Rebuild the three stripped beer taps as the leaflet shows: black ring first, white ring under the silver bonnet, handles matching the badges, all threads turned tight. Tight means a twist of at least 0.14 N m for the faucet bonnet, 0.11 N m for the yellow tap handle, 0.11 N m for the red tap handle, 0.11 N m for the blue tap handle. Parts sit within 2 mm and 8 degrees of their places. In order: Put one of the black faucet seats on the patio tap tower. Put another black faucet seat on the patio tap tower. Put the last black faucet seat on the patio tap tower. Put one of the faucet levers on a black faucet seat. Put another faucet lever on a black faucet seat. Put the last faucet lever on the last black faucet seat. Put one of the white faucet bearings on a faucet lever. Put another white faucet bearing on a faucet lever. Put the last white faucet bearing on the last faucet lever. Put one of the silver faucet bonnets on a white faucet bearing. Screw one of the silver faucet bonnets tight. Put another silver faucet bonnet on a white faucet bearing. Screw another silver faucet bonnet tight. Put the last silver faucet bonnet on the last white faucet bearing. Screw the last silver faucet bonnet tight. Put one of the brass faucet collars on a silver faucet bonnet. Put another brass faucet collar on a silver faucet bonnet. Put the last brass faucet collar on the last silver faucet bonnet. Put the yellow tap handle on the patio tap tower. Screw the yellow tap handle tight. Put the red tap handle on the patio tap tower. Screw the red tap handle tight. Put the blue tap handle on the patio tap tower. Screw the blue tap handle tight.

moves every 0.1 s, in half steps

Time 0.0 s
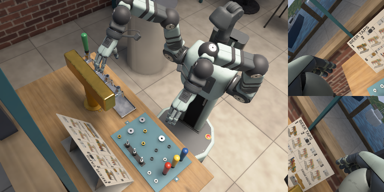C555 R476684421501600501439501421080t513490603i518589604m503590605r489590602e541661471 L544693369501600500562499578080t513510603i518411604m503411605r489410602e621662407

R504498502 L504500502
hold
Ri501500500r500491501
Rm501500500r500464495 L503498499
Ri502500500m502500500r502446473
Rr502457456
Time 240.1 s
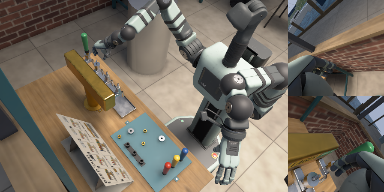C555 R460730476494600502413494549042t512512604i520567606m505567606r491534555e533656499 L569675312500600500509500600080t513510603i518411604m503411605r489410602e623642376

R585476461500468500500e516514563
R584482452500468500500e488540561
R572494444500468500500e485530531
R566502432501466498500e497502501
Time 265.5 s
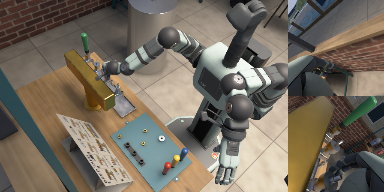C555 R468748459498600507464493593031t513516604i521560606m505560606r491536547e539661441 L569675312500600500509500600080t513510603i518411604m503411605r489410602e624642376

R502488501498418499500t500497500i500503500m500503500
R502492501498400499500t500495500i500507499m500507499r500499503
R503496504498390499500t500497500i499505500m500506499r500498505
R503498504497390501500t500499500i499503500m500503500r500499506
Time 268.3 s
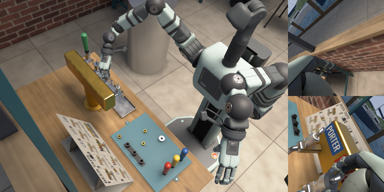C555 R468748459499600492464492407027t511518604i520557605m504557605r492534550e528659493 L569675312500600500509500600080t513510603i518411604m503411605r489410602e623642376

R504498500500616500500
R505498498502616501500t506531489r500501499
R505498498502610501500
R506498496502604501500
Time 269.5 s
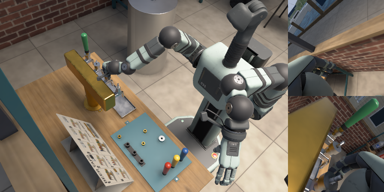C555 R468748459498600507466493594030t511516605i521559606m504558606r492535547e539662440 L569676311500600500509500600080t513510603i518411604m503411605r489410602e624642376

R504498497498510499500t501500499i500501499m500500499
R504496500498482499500i500501500m500500499
R504492500500458500500t501496499i500505500m500503499
R503488499500432500500t501494500i500508500m500507500r500500503
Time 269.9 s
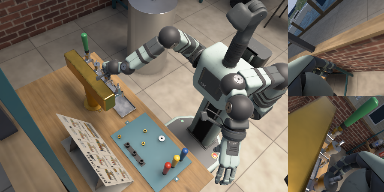C555 R468747459497600506457494590033t512515604i521561606m504560605r492535548e540660441 L569675312500600500509500600080t513510603i518411604m503411605r489410602e624642376

R502490501500412500500t501496501i499505500m501507500r500499505
R503494504500398500500t501499501m501503501
R503498504500390500500t500502500m501500500r500500504
R501500503498390499500t500502500
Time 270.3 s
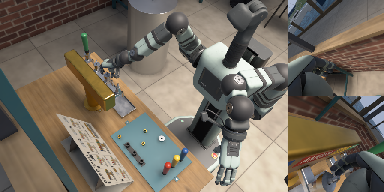C555 R468746459495600502412494547042t512511605i520566606m505566605r492534553e546650453 L569676311500600500509500600080t513510603i518411604m503411605r489410602e624642376

R499500502498394499500r500500502
R499498502499398502500
R499498502499398502500
R500498500500392500500
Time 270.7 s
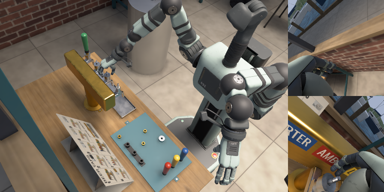C555 R468746459495600495408493461040t512513604i520566606m505566605r492534555e540648480 L569675312500600500509500600080t513510603i518411604m503411605r489410602e623642376

R500498500500386500500
R500498500499384502500
R502500501500384500500
R503500499500384500500
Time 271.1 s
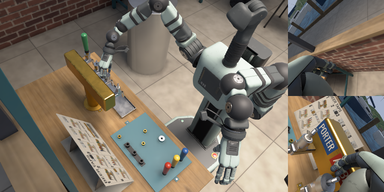C555 R468746459499600492471492405040t512513604i520566606m505566605r492534555e528659496 L569675312500600500509500600080t513510603i518411604m503411605r489410602e623642376

R504504497500384500500t500501500i500498500m500499500
R505508498500394500500t500505500i500495500m500495500
R504508502500410500500t500501500i500491500m500492500
R503504504500446500500t500499500i500494500m500490500
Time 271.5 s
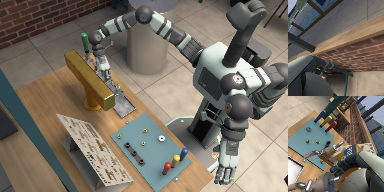C555 R468748459505600493548492412034t513514605i520561606m505561605r492534555e513680498 L569675312500600500509500600080t513510603i518411604m503411605r489410602e623642376

Rt500499500i500494500m500495500
R506496501t500502500i500497500m500499500
Rt501512498i499493498m500496498r500500499
Rt502523495i499489496m500491496r500500497
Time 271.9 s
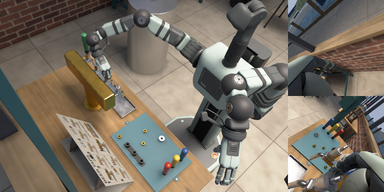C555 R468748460505600494554492416030t513516604i520558606m505558605r492534555e512683499 L569675311500600500509500600080t513510603i518411604m503411605r489410602e624642376

R502500501500506500500t503530490i498484494m500486494
R504498500500530500500
R505498498501558498500t503529491i498482495m499485494r500500498
R505496498501588498500t504529490r500500498
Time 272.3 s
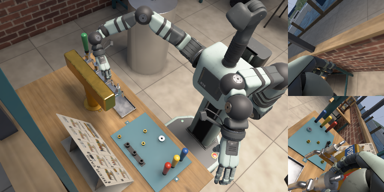C555 R468748460504600493535492407027t512518604i520557605m506557605r492534552e515676498 L569675312500600500509500600080t513510603i518411604m503411605r489410602e624642376

R504496500500608500500r500500498
R504498500501616503500e570410479
R504498500502618501500r500501498
R504498500502618501500
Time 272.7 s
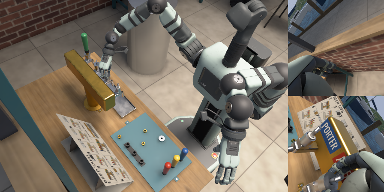C555 R468748459498600492453492412026t511517604i521556606m505556605r492534550e530657493 L569675312500600500509500600080t513510603i518411604m503411605r489410602e623642376

R504498500500614500500
R504498500500608500500t506530489r500501498
R505498498502604501500
R505498498502602501500
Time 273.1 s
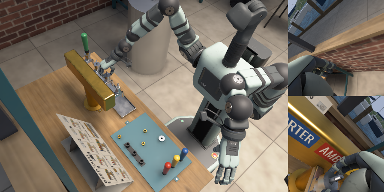C555 R467748459495600497404494474026t511518604i521557606m505556605r492535547e540648474 L569675312500600500509500600080t513510603i518411604m503411605r489410602e623642376

R505498498501602503500
R504498497500606500500
R504498497500612500500
R502498496501616503500
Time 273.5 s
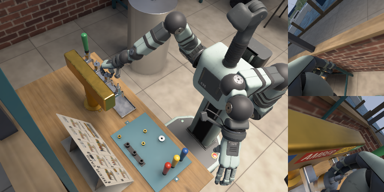C555 R468748459495600502414495551026t512518604i521557606m505556605r492536547e544653449 L569675311500600500509500600080t513510603i518411604m503411605r489410602e623642376

R502498496501618503500
R502498496502606501500t503516496i498491497m500493497
R502498496502586501500t501500500i500501500m500499500
R502498496500558500500t501500500m500501500
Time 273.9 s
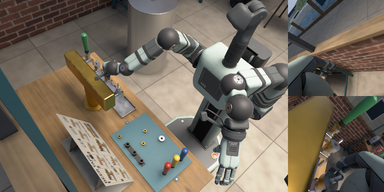C555 R468748459499600507467493594027t511517604i520557606m505557605r492536547e537664439 L569675311500600500509500600080t513510603i518411604m503411605r489410602e623642376

R504498497500528500500t501500500
R504496497499502502500t501500500i500501500
R503494499500480500500t501499500m500500499
R503492499500452500500t501496500i500505500m500503500
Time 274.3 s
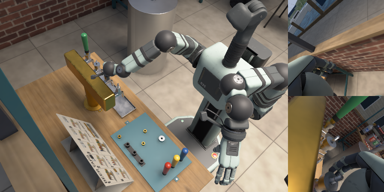C555 R468748459499600507479493597032t511515604i521560606m505560605r492536547e536665439 L569675312500600500509500600080t513510603i518411604m503411605r489410602e624642376

R503488499500420500500t501495500i499508499m500508499r500499504
R504488502500398500500t501497500i499506499m500508499
R503494504498388499500t501500500i499502500m500505500r500499505
R501498503498388499500m500500501r500499505
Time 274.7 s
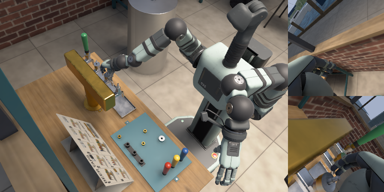C555 R468746459496600504427494568042t512512604i520566605m505567605r492534551e545653448 L569675311500600500509500600080t513510603i518411604m503411605r489410602e624642376

R499500502497392501500i500499500
R499500502499394502500
R499498502499396502500r500500501e471488619
R501498503500398500500
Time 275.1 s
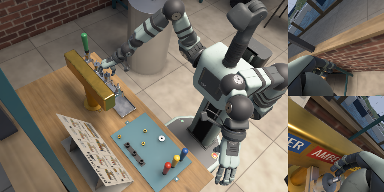C555 R468746459494600497402494484040t513513604i520565605m505566606r492534555e542647471 L569675312500600500509500600080t513510603i518411604m503411605r489410602e623642376

R499498502500394500500
R500498500500386500500
R500498500499382502500
R502498501499382502500
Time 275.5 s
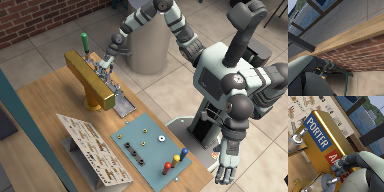C555 R468746459498600492446492416040t513513604i520565605m505566606r492534555e532655492 L569675312500600500509500600080t513510603i518411604m503411605r489410602e623642376

R503502499500384500500
R504504497500386500500t500502500i500498500m500498499
R504506497500394500500t500505500i500495500m500494499
R504508500500404500500t500501500i500492500m500491500
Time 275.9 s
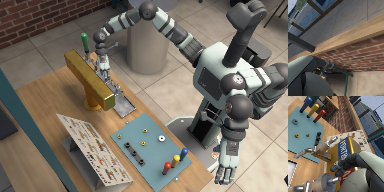C555 R468747459503600492528492404038t513513604i520564605m505564605r492534555e517673497 L569675312500600500509500600080t513510603i518411604m503411605r489410602e623642376

R503506504500436500500t500499500i500490500m500490500
R503500504500474500500t500506500i500500499m500501500
Rt501518497i499494498m500496498r500500498
Rt502528493i498489497m500491496
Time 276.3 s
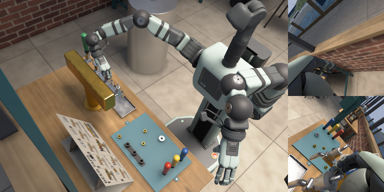C555 R468748460505600494555492417030t513517604i520559605m505559605r492534555e512684498 L569675311500600500509500600080t513510603i518411604m503411605r489410602e624642376

Rt503530490i498486497m500487495r500500497
R505498498500520500500i499486496
R506498496501548498500t503529489i498483495m500485494r500500498
R506496496501578498500r500500498
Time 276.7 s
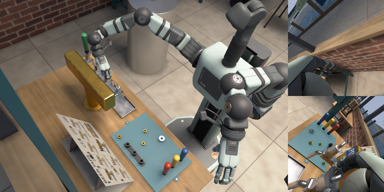C555 R468748460505600493540491409027t512519604i521558605m505558605r492534552e514678498 L569675312500600500509500600080t513510603i518411604m503411605r489410602e624642376

R506496496502602501500t504530489r500500498e560400482
R504496500501614503500
R504496500502616501500t505532488i498486496m500488495r500501498
R503498499500618500500
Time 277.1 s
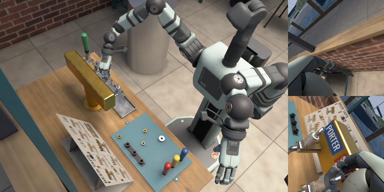C555 R468748459499600492462492408027t510518604i520557605m505557605r492534550e528658493 L569675312500600500509500600080t513510603i518411604m503411605r489410602e624642376

R503498499500618500500
R504496500502612501500t507532489m499487495r500501498
R504496497502606501500
R504498497502602501500
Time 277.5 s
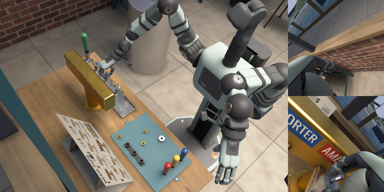C555 R468748459495600496406494467026t510519604i520558605m505558605r492535547e539648476 L569675312500600500509500600080t513510603i518411604m503411605r489410602e623642376

R503496499501602503500t508531489i498485495r500501499
R503496499501596503500
R503496499501574503500t512530489m500485494
R504498502500482500500
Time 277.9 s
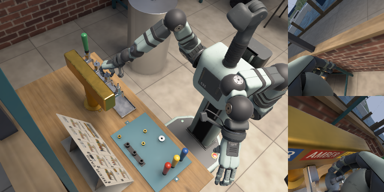C555 R468748459494600501406494532025t506520604i522557605m505559605r492536546e545651453 L569676311500600500509500600080t513510603i518411604m503411605r489410602e623642376

hold
Rt513530489i496484495
hold
R503500495500500500500
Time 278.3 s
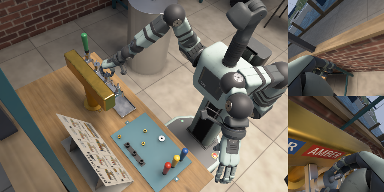C555 R468748459494600499401494513026t513519604i520559605m505557605r492536546e544649459 L569675312500600500509500600080t513510603i518411604m503411605r489410602e623642376

R502498496500502500500
R504496497501514503500
R504496497500528504500
R504496497501534503500
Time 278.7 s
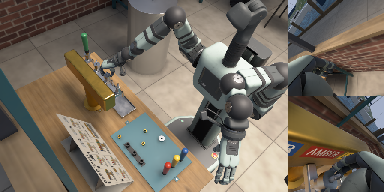C555 R468748460493600501403493523026t512519604i520559605m505557605r492536546e544650456 L569675312500600500509500600080t513510603i518411604m503411605r489410602e623642376

R503496495501530503500
R503496495499518502500
Ri498482494m500488495
hold
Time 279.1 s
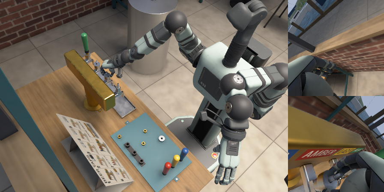C555 R468748460493600502407493536025t510520604i520559605m505556605r492536546e545651452 L569675312500600500509500600080t513510603i518411604m503411605r489410602e623642376

hold
R502496496499508502500
R502496496499514502500
R502496496500516500500t512530488m500489495
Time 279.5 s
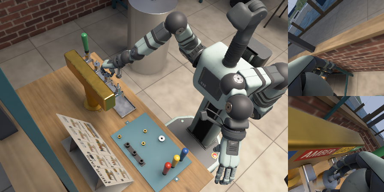C555 R468748460493600502409493540025t510520604i521559605m505556605r492536546e545651451 L569675312500600500509500600080t513510603i518411604m503411605r489410602e623642376

R502496496500516500500
hold
R500496496499504502500
R499496493499502502500t513529488i497481493m500491496
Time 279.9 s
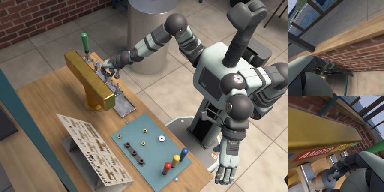C555 R469748460494600503412493547023t511521604i520559605m505554604r492536546e545652449 L569675312500600500509500600080t513510603i518411604m503411605r489410602e623642376

hold
R498496490499498502500
R499496493499490502500
R499496493499484502500t510522493i498485496m500494498
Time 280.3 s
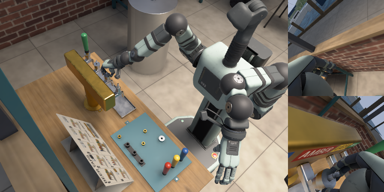C555 R469748461494600504411493544023t512521604i520559605m505554604r492536546e545652450 L569675312500600500509500600080t513510603i518411604m503411605r489410602e623642376

R499496493497486501500t503508498i499495499m500498499
R499496493t499500500i501500500m500501500
Rt499500500
Rt499500500i501500500m500501500
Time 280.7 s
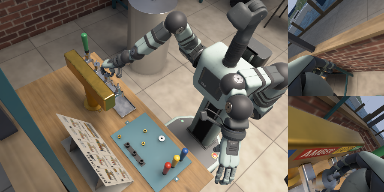C555 R468748460494600502408493539028t510518604i520561605m505556604r492536546e545651451 L569675312500600500509500600080t513510603i518411604m503411605r489410602e623642376

Rt501500500i499500500
R502496496t501498500i499503500m500502500
R504490497t502493499i499507499m500507500r500499503
R503480499t503493500i500507500m501509501r500498505
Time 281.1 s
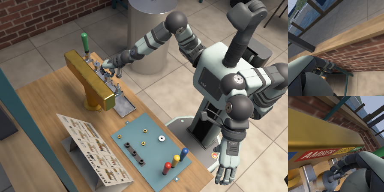C555 R468748459493600502408493539034t511516604i519564605m505560604r492536547e546651451 L569675312500600500509500600080t513510603i518411604m503411605r489410602e623642376

R502464501t502496500i500503500m501509500r500498506
R504448500500498500500t501500500i500499500m500503500r500499505
R519432494500492500500t500501500r500500504
R531424486500486500500m500498501
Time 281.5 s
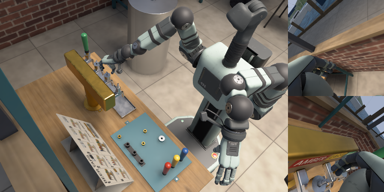C555 R469737458493600502407493536042t513512604i519567605m505567605r492534554e553646454 L569675311500600500509500600080t513510603i518411604m503411605r489410602e624642376

R525450490502490501500e533476538
R511482496e489486559
Re467494568
Re463500567
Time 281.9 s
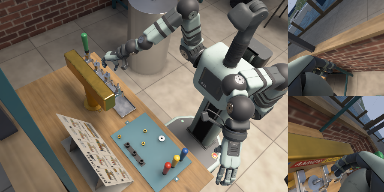C555 R473730457493600502405493532041t513512604i519566605m505565606r492534555e555642466 L569675311500600500509500600080t513510603i518411604m503411605r489410602e623642376

Re461504566
R504498502500498500500e460510563
Re457516561
Re454522558
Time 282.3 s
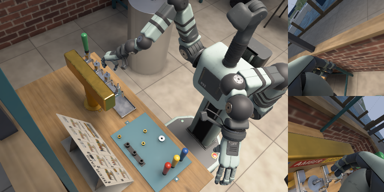C555 R473731457493600502405493531041t513512604i519566605m505565606r492534555e547644481 L569675312500600500509500600080t513510603i518411604m503411605r489410602e623642376

R509494495500496500500t500498500i500502500m500503499e462524555
R536478482500484500500t500497500i500503500m500504499e493510550
R560470464500472500500m500503500e500510560
R569482454500466500500e489516550
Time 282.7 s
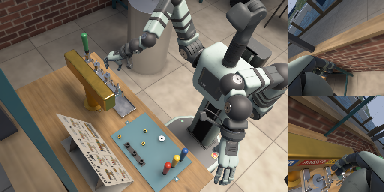C555 R479727453493600500402493520046t512510604i519569605m505569605r492534555e543647494 L569676312500600500509500600080t513510603i518411604m503411605r489410602e623642376

R566504447500464500500e477522529
R559528438500464500500e465522503
R556546434500466500500e454526484
R556550434500466500500e457522470
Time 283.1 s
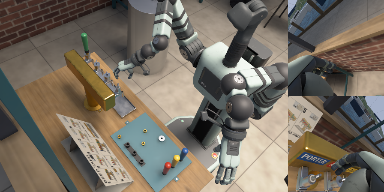C555 R491730441493600499400493497047t512510604i519569605m505569605r492534555e536652496 L569675312500600500509500600080t513510603i518411604m503411605r489410602e623642376

R557552437498466499500
R560554440498464499500
R562558446500464500500
R562562450500466500500
